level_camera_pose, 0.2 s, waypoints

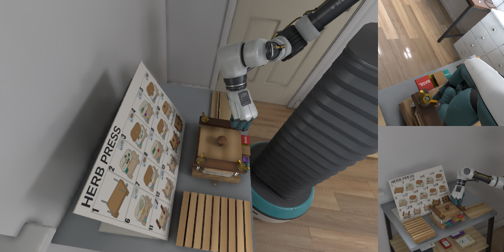R 206 490 374, 0 100 1, 47 0 -88, 0, tips 21 44 80, 18 46 124, 7 44 74, -10 41 66, -22 39 60. Base. Camera 608, 6 80 59, 100 -8 0
R551623343500600501547500412000t500500500i500500500m500500500r500500500l500500500 B500500500

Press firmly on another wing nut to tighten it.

R550623344500600500531500405000t500501500i499502501m500499501r500500501
